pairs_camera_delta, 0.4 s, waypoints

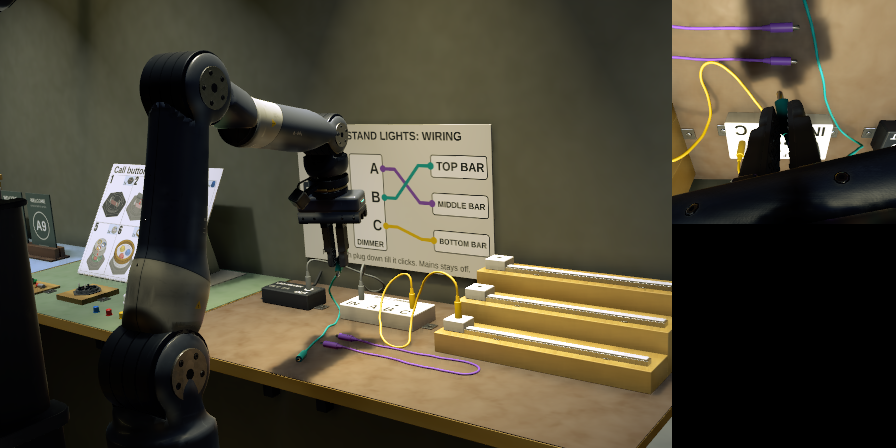R 4 62 1430, 11 94 31, -94 0 34, 10. Base. Camera 497, -7 -98 -20

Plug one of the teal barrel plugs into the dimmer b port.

position x=+47 y=-6 z=+42 rotation rx=+16.4 ry=+18.3 rz=-4.7 grip=-10 | base forward=+0 left=+0 turn_left=+0.0
